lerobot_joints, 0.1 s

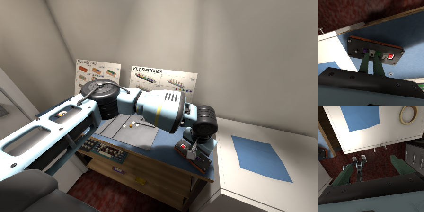R joints -3 114 41 115 -68 89 -141, 413 -377 201, 0 0 -100, 0 -100 0, 110. L joints 120 8 -100 92 86 -75 -123, 482 -43 38, 13 -7 -99, 48 88 0, 14. Torso joints 410. Base. Camera 192 28 471, 76 25 -60, 32 -95 0
{"right_j1.pos": -3.5, "right_j2.pos": 113.8, "right_j3.pos": 40.7, "right_j4.pos": 115.1, "right_j5.pos": -67.8, "right_j6.pos": 88.8, "right_j7.pos": -141.1, "right_grip.pos": 100, "left_j1.pos": 119.6, "left_j2.pos": 8.0, "left_j3.pos": -100.5, "left_j4.pos": 92.4, "left_j5.pos": 86.0, "left_j6.pos": -75.1, "left_j7.pos": -123.0, "left_grip.pos": 12, "t1.pos": 410.1, "forward.pos": 0.0, "left.pos": 0.0, "turn_left.pos": 0.0}

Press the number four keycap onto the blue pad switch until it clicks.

{"right_j1.pos": -3.6, "right_j2.pos": 114.0, "right_j3.pos": 40.8, "right_j4.pos": 114.7, "right_j5.pos": -67.7, "right_j6.pos": 88.9, "right_j7.pos": -141.4, "right_grip.pos": 100, "left_j1.pos": 118.5, "left_j2.pos": 7.8, "left_j3.pos": -101.3, "left_j4.pos": 91.9, "left_j5.pos": 85.1, "left_j6.pos": -74.2, "left_j7.pos": -123.1, "left_grip.pos": 4, "t1.pos": 409.1, "forward.pos": -0.1, "left.pos": 0.0, "turn_left.pos": 0.0}
